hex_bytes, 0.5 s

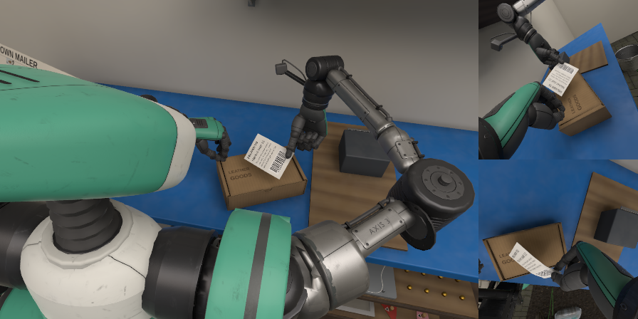R 128 570 528, -43 65 -63, 40 76 51, 0, tips 16 39 124, 18 49 125, 6 45 63, -10 43 56, -22 42 51. L -50 590 538, 23 97 6, -93 23 -28, 0, tips 15 -42 123, 21 -53 125, 4 -49 125, -13 -51 122, -28 -53 109. Base. Camera 1513, 0 74 67, 100 0 0

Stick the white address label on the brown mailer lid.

86779793181EBB3ADDFFF800800800800800800800800800800800800800800800800800800800800800FFF800800800800800800800800800800800800800800800800800800
